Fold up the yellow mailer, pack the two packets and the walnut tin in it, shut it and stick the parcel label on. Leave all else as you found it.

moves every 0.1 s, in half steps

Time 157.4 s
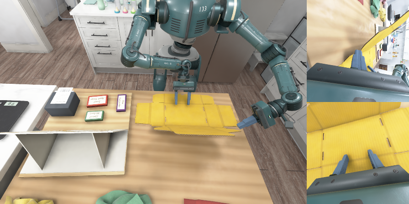C551 R538660380499574433400500502059e467601407 L589638331421557478438426528000e650599416

L498542488532466470500
L488558490510468464500
L475570494489470457500e503480495
L468572503476476455500e503472493
L468544536483488470500
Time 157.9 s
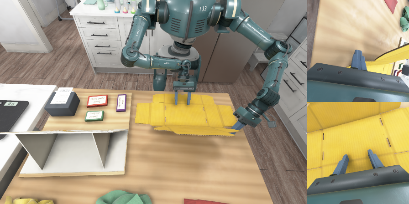C551 R538660380498574433400500502059e467601408 L585653330454580461413451503000e650593413

L474512565498498488500
L483490568509504494500
L475490567517508495500
L461490557518508497500
L450488551518508499500
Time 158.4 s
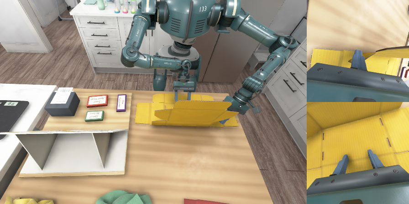C551 R538660380498574433400500502059e467601408 L578650346459585466409458503000e654589416

L436498541518508499500
L429510524516506499500
L430524508514506500500e451510462
L439532496514506502500e445510461
L453532484512506502500e448514468
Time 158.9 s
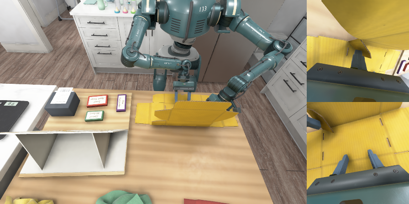C551 R538660380498574433400500502059e467601408 L562653353459589479409458503000e643591407

R498522502 L468528477508504501500
R498512500 L482520479504502499500
R497500494510502500500 L492510489502502500500
R490492475529502501500 L506492523506504499500
R482484454551502502500 L516474558511504496500
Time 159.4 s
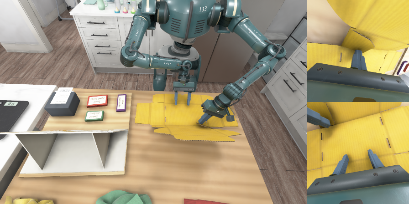C551 R537659377498580440400499503059e465599407 L557657351458590487409458503000e637593404

R482486454563502500500e486456490 L521466574513506496500
R482494463562502498500 L523468575515506493520
R482500465562500498500 L527482587512504490500
R480502465562500498500 L528494597506502487500e537480524
R483500468557500499500 L522502594504502485500
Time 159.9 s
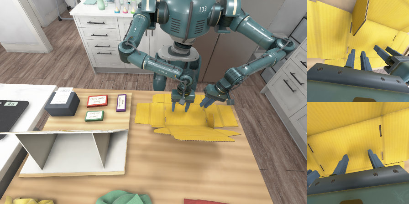C551 R531657366499600494400499503059e467592405 L563651373465594498406465503020e648588410

R483502470551500500500 L514504585504502485500
R486508476540500499496 L496506582503502483500
R492516487 L465510581502500477500
R497522494 L438514579502500473500
R496524499 L427516575500500474500e396512438
